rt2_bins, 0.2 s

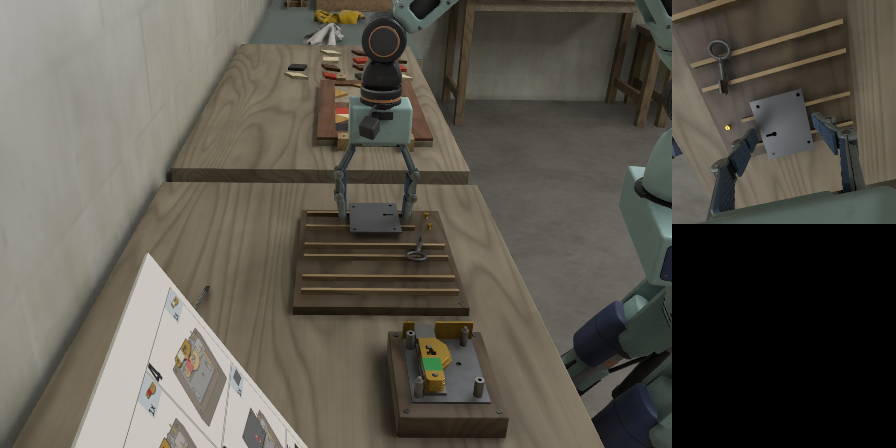R 515 55 43, 1 -1 -100, 97 22 1, 94. Base. Camera 376 1044 520, 18 -87 -46, -98 -21 1

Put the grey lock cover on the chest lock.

0 128 128 124 128 128 126 81 128 128 128
